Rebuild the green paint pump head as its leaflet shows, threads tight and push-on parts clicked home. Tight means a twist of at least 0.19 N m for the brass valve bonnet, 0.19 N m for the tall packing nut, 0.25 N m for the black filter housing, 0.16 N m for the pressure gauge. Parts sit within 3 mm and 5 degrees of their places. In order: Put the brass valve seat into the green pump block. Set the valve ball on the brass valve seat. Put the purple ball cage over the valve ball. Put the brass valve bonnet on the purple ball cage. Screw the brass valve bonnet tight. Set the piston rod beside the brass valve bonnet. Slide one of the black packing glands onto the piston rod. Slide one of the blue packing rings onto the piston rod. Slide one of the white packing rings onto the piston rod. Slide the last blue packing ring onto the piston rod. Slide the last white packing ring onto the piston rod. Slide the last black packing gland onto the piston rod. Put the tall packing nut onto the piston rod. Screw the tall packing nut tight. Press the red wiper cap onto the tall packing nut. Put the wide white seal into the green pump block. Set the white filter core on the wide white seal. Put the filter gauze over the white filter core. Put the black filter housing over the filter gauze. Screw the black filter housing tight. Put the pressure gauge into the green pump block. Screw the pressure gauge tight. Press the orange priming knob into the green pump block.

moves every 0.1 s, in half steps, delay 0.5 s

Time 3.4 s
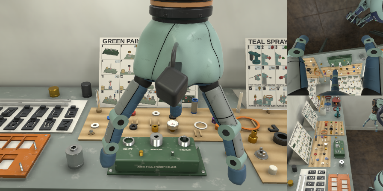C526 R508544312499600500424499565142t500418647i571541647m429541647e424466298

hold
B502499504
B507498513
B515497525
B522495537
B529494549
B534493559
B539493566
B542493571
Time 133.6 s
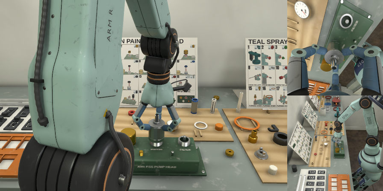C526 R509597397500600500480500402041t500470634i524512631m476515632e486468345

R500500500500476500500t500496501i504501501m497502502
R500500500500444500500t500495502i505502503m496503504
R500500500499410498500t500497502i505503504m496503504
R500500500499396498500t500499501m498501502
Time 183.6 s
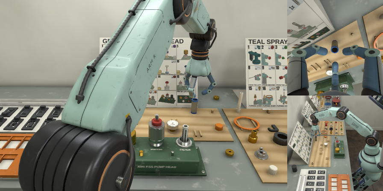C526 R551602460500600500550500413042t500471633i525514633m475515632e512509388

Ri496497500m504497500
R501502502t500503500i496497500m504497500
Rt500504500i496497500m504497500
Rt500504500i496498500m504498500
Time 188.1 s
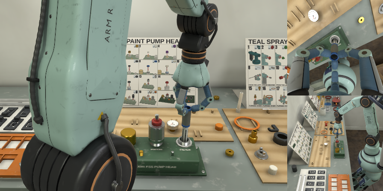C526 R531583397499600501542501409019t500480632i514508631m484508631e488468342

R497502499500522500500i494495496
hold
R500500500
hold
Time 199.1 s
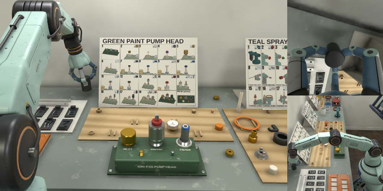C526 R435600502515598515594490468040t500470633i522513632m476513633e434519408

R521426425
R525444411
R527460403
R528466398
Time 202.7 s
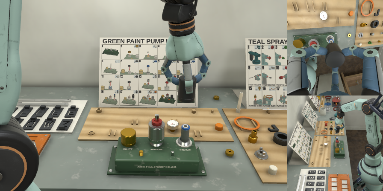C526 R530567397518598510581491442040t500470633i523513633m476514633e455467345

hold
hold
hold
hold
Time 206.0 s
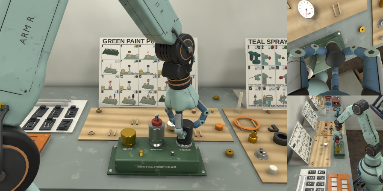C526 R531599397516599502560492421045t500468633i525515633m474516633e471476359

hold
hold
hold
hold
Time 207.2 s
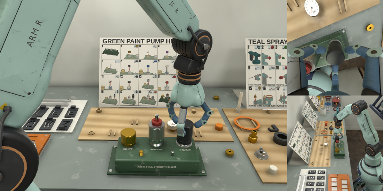C526 R530597397500600500561500421052t500467634i530517636m470517636e475478360

R502484496t500494502i505503500
R506494494
R509500492t500497501i504502501
R506506494m499501500
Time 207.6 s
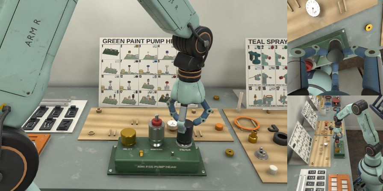C526 R530595397500600500561500421040t500472632i525514633m475514634e474477359

R502512499
R500512500
R500508500
hold
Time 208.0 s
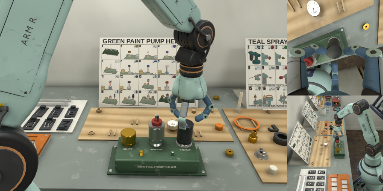C526 R531592396500600500561500421048t500468633i527516633m473516633e473476358

hold
R504506500
R520508502
R536508502t500500502
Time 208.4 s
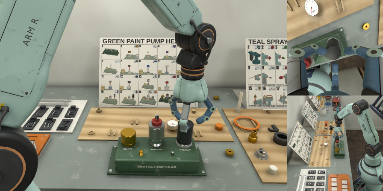C526 R531594396500600500561500421048t500468632i528516633m472516633e474477358

R542508489
R538508473
R519508461t500500503
R500508456
R481508463497500499500
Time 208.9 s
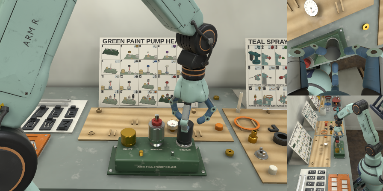C526 R534594396500600501561501421048t500468632i528516633m472516633e477478359

R466508474
R458508492
R458508511
R470508529t500497503
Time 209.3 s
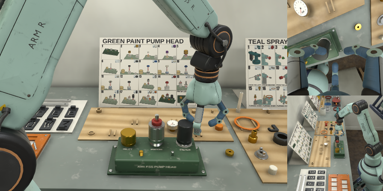C526 R540594392500600501561501421048t500468632i528516633m472516633e479479358

R485508541t500494504
R507508544
R527508535t500492504
R540508516t500492504
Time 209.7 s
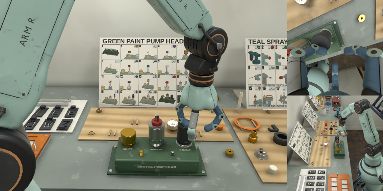C526 R533594387500600501561501421046t500471632i528516633m472516633e473475355

R544510500t500492504
R537510481
R524510465t500495504
R505510458
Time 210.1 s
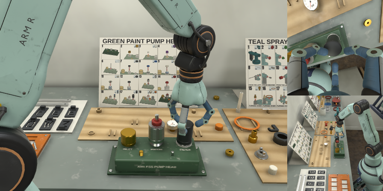C526 R531594395500600500561500421046t500471632i528516633m472516633e475477359

R486510457t500499504
R468510470t500500503
R458510487t500501503
R457510506t500501503
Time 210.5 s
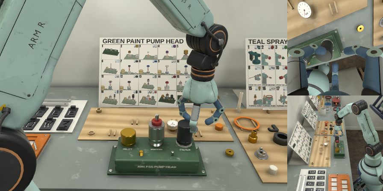C526 R539594394500600501561501421051t500464633i528516633m472516633e479479358

R465508523t500500503
R481508534
R499508542
R522508538
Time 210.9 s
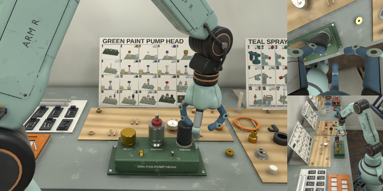C526 R537594387500600502561501421051t500464634i528516633m472516633e476476355

R537508524t500494503
R543508503
R542508485t500495503
R528510468
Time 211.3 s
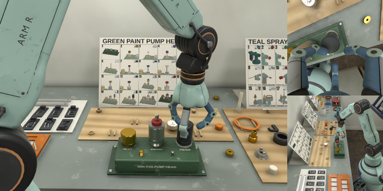C526 R530594392500600500561500421046t500471633i528516633m472516633e473476357

R513510458
R490508459
R473510465t500500502
R459510482t500501502
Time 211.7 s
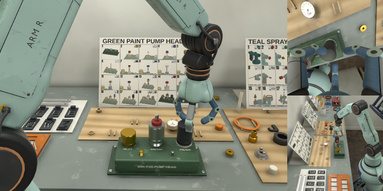C526 R536594396500600500561500421048t500468633i528516633m472516633e477479359

R456508500t500501501
R463508519t500501502
R476508535
R495506542
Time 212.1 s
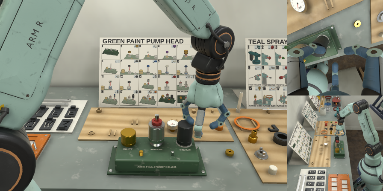C526 R538594388500600501561501421050t500465634i528516633m472516633e477477356

R515506542t500495503
R534508526
R543508510t500495503
R542508489t500496503
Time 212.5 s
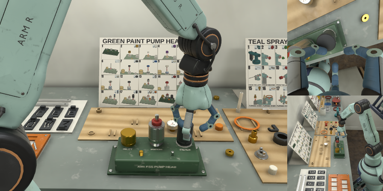C526 R530594389500600501561500421046t500471632i528516633m472516633e473475356

R535508473
R516510460t500497502
R497510455t500499502
R476508463
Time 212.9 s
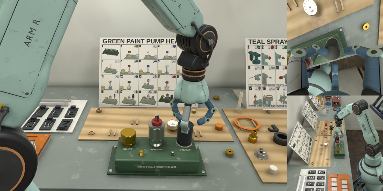C526 R533594396500600500561500421047t500470632i528516633m472516633e476478359

R463508476
R457508497t500500502
R461508516t500500502
R472508532
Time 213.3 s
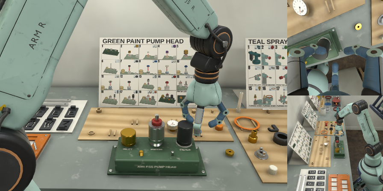C526 R540594392500600501561501421049t500467633i528516633m472516633e479479358

R489506541t500497503
R513508541
R529508534t500495503
R541508515
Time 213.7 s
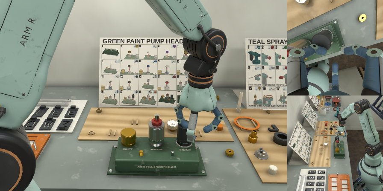C526 R532595388500600501561501421047t500470632i528516633m472516633e474475355

R544508495
R534508475t500496503
R522508462
R503510457
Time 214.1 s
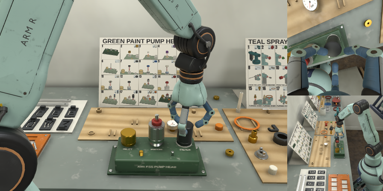C526 R532595395500600500561500421046t500471632i528516633m472516633e476478359

R484510461
R466508474t500500503
R456508488t500501503
R459508510
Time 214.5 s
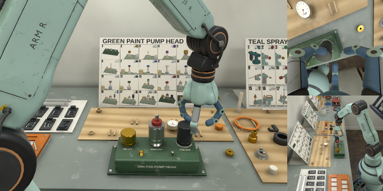C526 R539595393500600501561501421049t500467632i528516633m472516633e479479358

R468508528
R485508539
R505508544t500495503
R526508536t500494503
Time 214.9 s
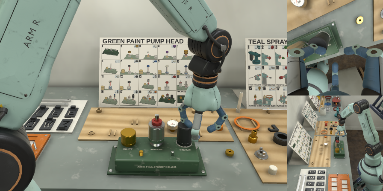C526 R536595387500600501561501421048t500468632i528516633m472516633e477477356

R538508522
R541508499t500494503
R539508484
R526510485
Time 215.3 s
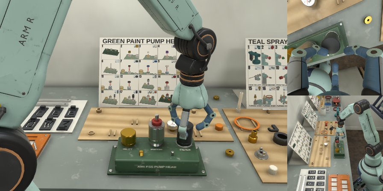C526 R530595393500600500561500421045t500472632i528516633m472516633e474477358

R512510493
hold
Rt500502502
R504508500t500501506i502501503m498501503
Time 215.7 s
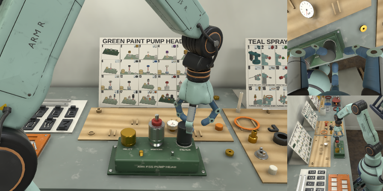C526 R536595396500600500562501421048t500468632i528516633m472516633e478479360

R504500500t500502505
R500492500497496499500
R485496506497470499500
R468498512499442498500t500501501
R457498514499430498500
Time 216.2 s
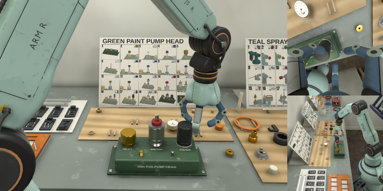C526 R539595394500600501562501421051t500464633i528516633m472516633e480480359

R457500514499432498500t500499500
R476504510500458500500
R493508504501486502500t500499498
R500520500
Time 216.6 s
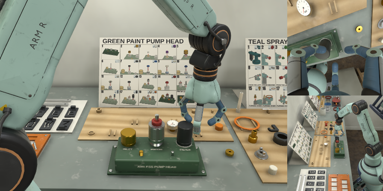C526 R537594395500600500573500432052t500467637i530517636m470517636e477478359

R502530499
R500522500
hold
hold
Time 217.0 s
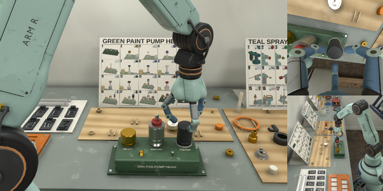C526 R530594397501600500593499465052t500466637i530517636m470517636e473477359

hold
R500500500500504500500t500505497i496498497m504498497
R500500500500506500500
R500500500500508500500i496498497m504498497
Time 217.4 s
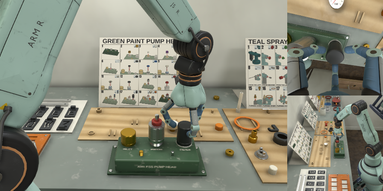C526 R530598398500600500594500466053t500466636i530517636m470517636e476478360

R500500500500508500500i497498499m503498499
R500500500500514500500i495497500m505497500
R500500500500520500500i495497500m500499500
R500500500500530500500t500499501i496498498m503498498
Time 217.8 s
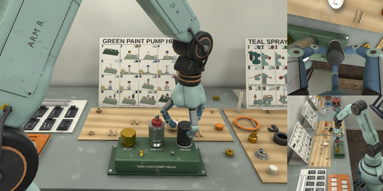C526 R530598397500600501593500463047t500469634i527516634m473516634e476478360

R500500500500538500500t500504498i491495494m509494494
R500500500500542500500t500509496i486492490m515491490
R498500501500542500500t500510495i485493490m515490490
R498498501500542500500t500508497i485495492m514489492
